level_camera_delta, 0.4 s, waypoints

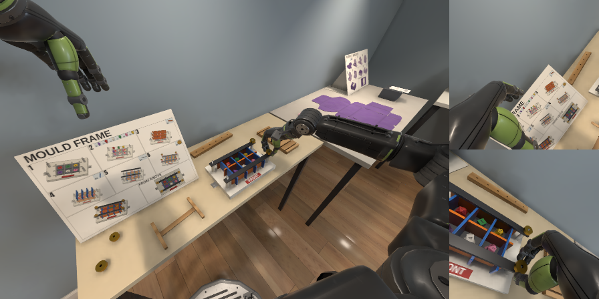R 190 457 490, 1 100 -1, -48 1 88, 19, tips 15 28 125, 24 62 126, 6 63 125, -10 43 56, -22 42 51. L -245 125 282, 0 100 0, 29 0 -96, 96, tips 15 12 123, 21 -106 124, 4 -106 125, -13 -107 122, -28 -104 102. Base. Camera 549, 0 68 74, 100 0 0

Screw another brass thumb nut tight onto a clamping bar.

R499500500501581500485t503514496i499492498m500496498r500500500l500500500 L500500500 B500500500
